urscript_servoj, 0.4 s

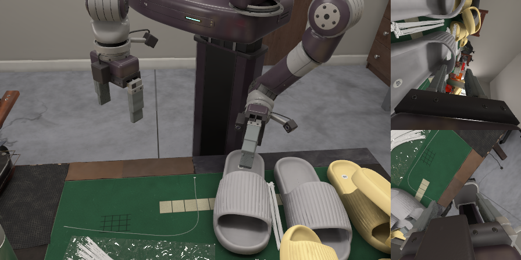R joints -37 44 15 89 0 31 37, 406 76 941, 0 0 -100, 0 -100 0, 94. L joints 88 60 90 65 -63 -93 -122, 264 330 848, 90 36 -22, 20 9 97, 44. Torso joints 791. Camera 796 578 1349, -64 -48 -60, -62 78 4
servoj([-0.6511, 0.7705, 0.2701, 1.5580, -0.0004, 0.5430, 0.6503]) # right
rq_move(0) # right
servoj([1.5362, 1.0426, 1.5752, 1.1387, -1.1032, -1.6161, -2.1212]) # left
rq_move(136) # left
set_torso([0.791])

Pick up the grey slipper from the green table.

servoj([-0.6513, 0.7827, 0.2504, 1.5706, 0.0001, 0.5387, 0.6502]) # right
servoj([0.8596, 1.1557, 1.4550, 1.1193, -0.3557, -1.8967, -1.7740]) # left
set_torso([0.792])
